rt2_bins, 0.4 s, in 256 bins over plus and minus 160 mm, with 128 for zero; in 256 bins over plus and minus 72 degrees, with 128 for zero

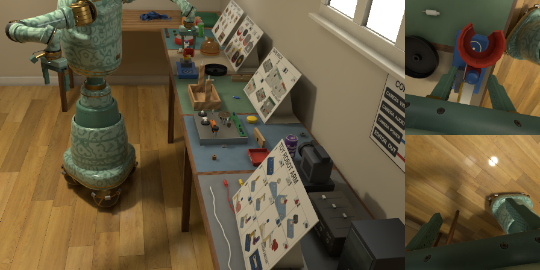R 127 -638 248, 1 1 -100, -94 35 0, 110. L 499 241 191, -1 4 -100, -95 -31 -1, 54. Base. Camera 1015 -2149 982, -14 86 -50, 98 19 6

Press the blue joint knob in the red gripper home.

0 128 128 128 128 128 128 0 128 128 128 128 128 128 73 128 128 128
